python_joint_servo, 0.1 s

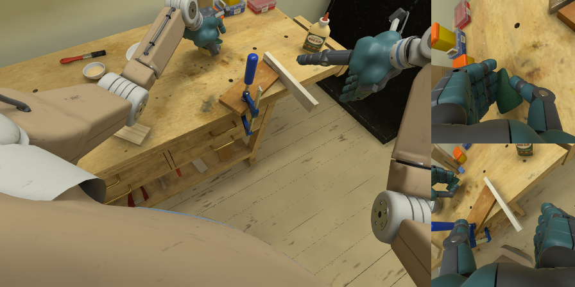R joints 38 11 95 38 -94 103, 658 -91 168, 42 49 -77, 26 -87 -41, 156, tips 0 -96 181, 43 93 184, 14 93 184, -14 93 184, -43 93 184. L joints 40 25 64 29 -62 35, 792 345 77, 67 -9 -74, -63 -59 -50, 27, tips 0 29 181, 43 -24 184, 14 -24 184, -14 -24 184, -43 -24 184. Torso joints 565. Camera 86 28 585, 45 20 -87, 40 -92 0
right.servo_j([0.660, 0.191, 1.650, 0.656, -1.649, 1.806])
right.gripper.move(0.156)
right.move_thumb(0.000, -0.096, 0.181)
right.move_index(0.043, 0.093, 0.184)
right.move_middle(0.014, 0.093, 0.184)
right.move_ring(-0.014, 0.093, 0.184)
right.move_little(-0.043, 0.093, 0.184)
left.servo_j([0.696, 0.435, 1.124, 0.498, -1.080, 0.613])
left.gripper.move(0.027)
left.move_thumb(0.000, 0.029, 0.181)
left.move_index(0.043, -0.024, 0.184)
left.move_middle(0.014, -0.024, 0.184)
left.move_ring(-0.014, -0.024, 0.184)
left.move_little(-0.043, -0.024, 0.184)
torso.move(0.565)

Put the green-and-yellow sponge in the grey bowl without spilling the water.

right.servo_j([0.659, 0.191, 1.651, 0.655, -1.649, 1.807])
left.servo_j([0.677, 0.506, 1.237, 0.516, -1.211, 0.697])
left.gripper.move(0.012)
left.move_thumb(0.000, 0.025, 0.180)
left.move_index(0.043, -0.022, 0.183)
left.move_middle(0.014, -0.022, 0.183)
left.move_ring(-0.014, -0.021, 0.183)
left.move_little(-0.043, -0.021, 0.183)
